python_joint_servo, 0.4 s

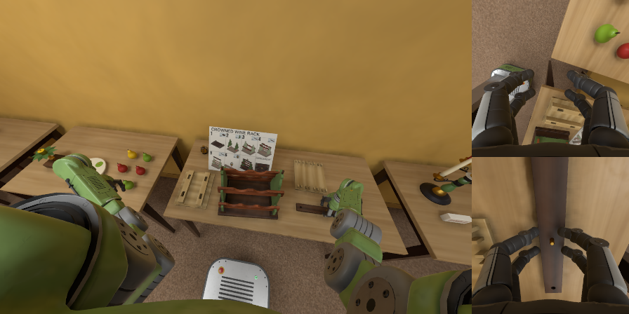R joints 30 28 18 23 156 81 -53, 504 -443 27, -1 -1 -100, -100 -1 1, 28, tips 18 -25 146, 18 19 144, -18 26 145, -18 -27 146. L joints 61 8 45 51 132 132 -91, 318 622 214, 0 0 -100, 95 31 0, 51, tips 18 33 147, 18 -34 147, -18 -34 147, -18 34 147. Torso joints 827. Base. Camera 102 18 917, 61 10 -79, 17 -99 0
right.servo_j([0.521, 0.481, 0.318, 0.394, 2.722, 1.417, -0.930])
right.gripper.move(0.028)
right.move_thumb(0.018, -0.025, 0.146)
right.move_index(0.018, 0.019, 0.144)
right.move_middle(-0.018, 0.026, 0.145)
right.move_ring(-0.018, -0.027, 0.146)
left.servo_j([1.057, 0.142, 0.790, 0.894, 2.299, 2.307, -1.588])
left.gripper.move(0.051)
left.move_thumb(0.018, 0.033, 0.147)
left.move_index(0.018, -0.034, 0.147)
left.move_middle(-0.018, -0.034, 0.147)
left.move_ring(-0.018, 0.034, 0.147)
torso.move(0.827)
base.move(0.000, 0.000, 0.000)

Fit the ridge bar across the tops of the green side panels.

right.servo_j([0.525, 0.389, 0.411, 0.443, 2.710, 1.473, -0.963])
right.gripper.move(0.000)
right.move_thumb(0.018, 0.022, 0.117)
right.move_index(0.018, -0.035, 0.103)
right.move_middle(-0.018, -0.032, 0.102)
right.move_ring(-0.018, 0.033, 0.100)
left.servo_j([1.058, 0.144, 0.792, 0.892, 2.298, 2.309, -1.591])
left.gripper.move(0.052)
left.move_thumb(0.018, 0.034, 0.147)
left.move_index(0.018, -0.035, 0.147)
left.move_middle(-0.018, -0.035, 0.147)
left.move_ring(-0.018, 0.035, 0.147)
